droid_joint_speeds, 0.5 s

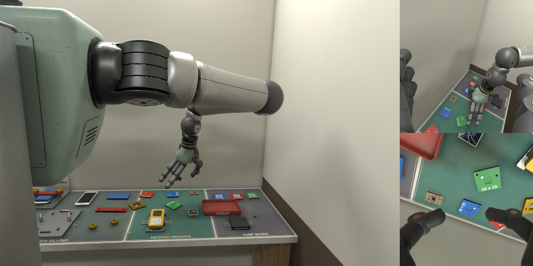R joints 73 67 -84 110 -70 -16 8, 512 -339 125, 23 6 -97, -52 85 -7, 47, tips 0 -34 134, 23 99 132, 0 30 132, -23 101 131. L joints 129 35 -122 128 5 -17 -149, 502 -120 516, 41 -89 -21, -89 -44 10, 126, tips 0 76 145, 23 -74 147, 0 -74 147, -23 -74 147. Torso joints 802. Base. Camera -417 -300 500, 98 -10 -20, -10 -100 2

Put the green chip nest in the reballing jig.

[0.27, -0.47, -0.43, -0.43, -0.16, 0.28, 1.63, 0.58, 0.000, 0.000, 0.000, 0.000, 0.002, -0.002, 0.000, 0.000, 0.000, 0.000, 0.001, 0.002, 0.00, 0.00, 0.00, 0.00, 0.00, 0.00, 0.00, 0.00, 0.000, 0.000, 0.000, 0.000, 0.000, 0.000, 0.000, 0.000, 0.000, 0.000, 0.000, 0.000, 0.001, 0.000, 0.000, 0.000]
